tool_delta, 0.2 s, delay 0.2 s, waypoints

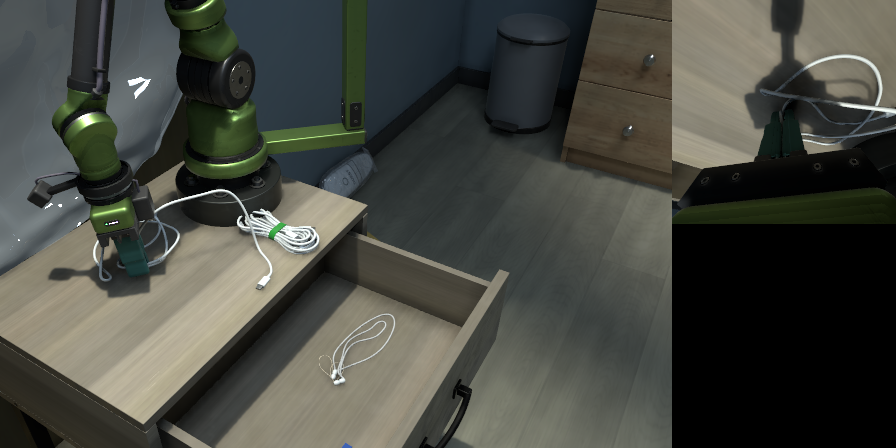R -281 576 691, 9 100 2, -23 0 97, 6. Camera 1133, 0 59 81, 100 0 0

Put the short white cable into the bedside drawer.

R499500483500500500494
